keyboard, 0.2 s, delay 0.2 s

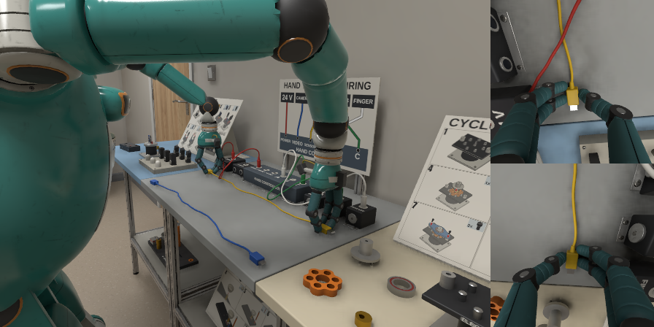R 181 308 650, 0 100 0, 75 0 66, 14, tips 0 -17 146, 12 14 147, -12 14 147. L -131 309 1115, 0 100 -1, -91 -1 -42, 15, tips 0 17 146, 12 -15 147, -12 -14 147. Base. Camera 1126, 0 25 97, 100 -1 0

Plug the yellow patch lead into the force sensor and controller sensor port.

R> x14 thumb 0 5 -3 index 0 -4 -2 middle 0 -4 -2 L> x15 thumb 0 -5 -3 index 0 4 -2 middle 0 4 -2
